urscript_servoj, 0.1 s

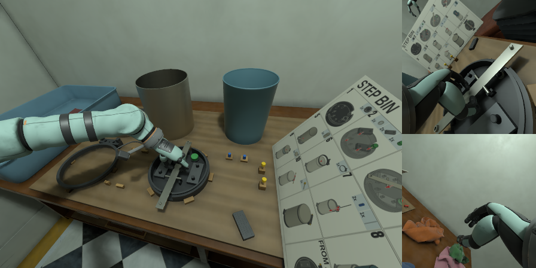R joints 90 133 -57 94 140 -51 3, 475 -550 1168, 50 0 -87, 87 -1 50, 30, tips 13 18 104, 18 61 105, 3 61 105. L joints 93 83 -82 107 144 -59 -46, 506 201 839, 4 -3 -100, 1 100 -3, 8, tips 16 -24 90, 16 -53 92, 6 -37 53. Torso joints 126. Base. Camera 237 24 1238, 73 24 -64, 25 -96 -8
servoj([1.5730, 2.3284, -1.0026, 1.6450, 2.4369, -0.8975, 0.0545]) # right
rq_move(161) # right
set_thumb([0.013, 0.018, 0.104]) # right
set_index([0.018, 0.061, 0.105]) # right
set_middle([0.003, 0.061, 0.105]) # right
servoj([1.6282, 1.4406, -1.4267, 1.8724, 2.5196, -1.0317, -0.8004]) # left
rq_move(229) # left
set_thumb([0.016, -0.024, 0.090]) # left
set_index([0.016, -0.053, 0.092]) # left
set_middle([0.006, -0.037, 0.053]) # left
set_torso([0.126])
set_base([0.000, 0.000, 0.0000])

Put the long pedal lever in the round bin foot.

rq_move(159) # right
set_index([0.018, 0.060, 0.105]) # right
set_middle([0.003, 0.060, 0.105]) # right
servoj([1.6312, 1.4419, -1.4274, 1.8738, 2.5206, -1.0327, -0.7984]) # left
rq_move(255) # left
set_thumb([0.017, -0.033, 0.086]) # left
set_index([0.017, -0.043, 0.087]) # left
set_base([0.000, 0.000, 0.0003])
